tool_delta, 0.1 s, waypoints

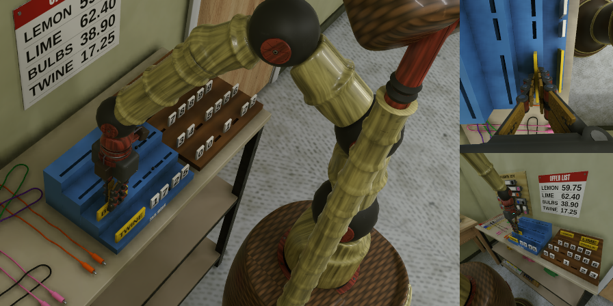R -66 1212 846, -1 100 0, 82 1 -57, 5. Camera 1302, 13 76 64, 99 -17 0

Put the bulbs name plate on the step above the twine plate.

R500500501499501500512
